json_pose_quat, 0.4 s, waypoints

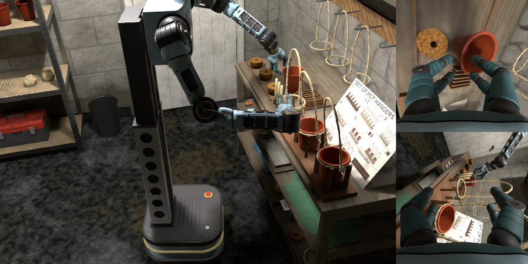R 475 -178 1012, -3 92 -38, 18 38 91, 100, tips 19 -58 131, 19 58 131, -19 58 131, -19 -58 131. L 561 385 904, 41 22 -88, 77 42 47, 30, tips 19 23 131, 19 -23 131, -19 -23 131, -19 23 131. Base. Camera 256 -1570 1931, -7 81 -59, 100 4 -7
{"right": {"position": [0.475, -0.178, 1.012], "rotation": [0.061, -0.066, -0.829, -0.552], "gripper": 0.100, "thumb": [0.019, -0.058, 0.131], "index": [0.019, 0.058, 0.131], "middle": [-0.019, 0.058, 0.131], "ring": [-0.019, -0.058, 0.131]}, "left": {"position": [0.561, 0.385, 0.904], "rotation": [0.123, 0.495, 0.835, 0.207], "gripper": 0.030, "thumb": [0.019, 0.023, 0.131], "index": [0.019, -0.023, 0.131], "middle": [-0.019, -0.023, 0.131], "ring": [-0.019, 0.023, 0.131]}, "base": [0.000, 0.000, 0.000]}

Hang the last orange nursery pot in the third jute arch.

{"right": {"position": [0.475, -0.177, 1.012]}, "left": {"position": [0.570, 0.387, 0.888], "rotation": [0.123, 0.495, 0.835, 0.208], "gripper": 0.031, "thumb": [0.018, 0.024, 0.131]}}
